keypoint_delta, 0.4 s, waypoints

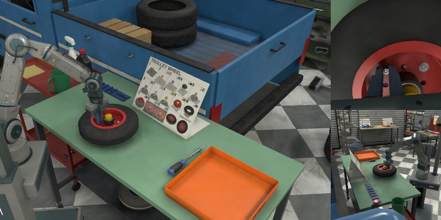R -319 983 1322, 0 100 0, 63 0 78, 9. Base. Camera 1939, 1 57 82, 100 -1 0

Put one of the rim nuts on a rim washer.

R500501501498500522502500474 B500500500
